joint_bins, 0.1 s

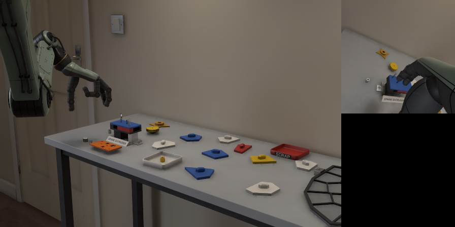R joints -51 25 92 -41 -103 63, 545 362 141, 5 -3 -100, 89 -46 6, 103, tips 20 -3 149, 31 119 150, 8 119 150, -13 48 80. Torso joints 680. Camera -401 -961 499, 70 68 -24, 69 -72 -1

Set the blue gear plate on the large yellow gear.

134 125 134 135 135 115 190 128 130 128 128 126 128 128 125 128 128 128 128 128
